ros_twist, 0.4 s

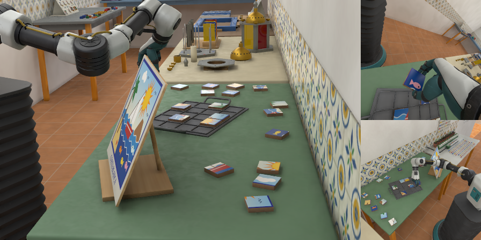R 416 -439 961, 0 0 -100, 31 95 0, 51, tips 15 13 124, 24 79 125, 7 80 125, -10 42 56, -22 42 51. Base. Camera -897 -1533 1341, 76 57 -31, 58 -81 -4

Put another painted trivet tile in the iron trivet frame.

twist: {linear: {x: -0.051, y: -0.069, z: -0.147}, angular: {x: 0.00, y: 0.01, z: 0.56}}
gripper: {position: 0.036}
thumb: {thumb_x: 0.000, thumb_y: 0.000, thumb_z: 0.000}
index: {index_x: 0.000, index_y: 0.000, index_z: 0.000}
middle: {middle_x: 0.000, middle_y: 0.000, middle_z: 0.000}
ring: {ring_x: 0.000, ring_y: 0.000, ring_z: 0.000}
little: {little_x: 0.000, little_y: 0.000, little_z: 0.000}
cmd_vel: {linear: {x: 0.000, y: 0.000}, angular: {z: 0.000}}
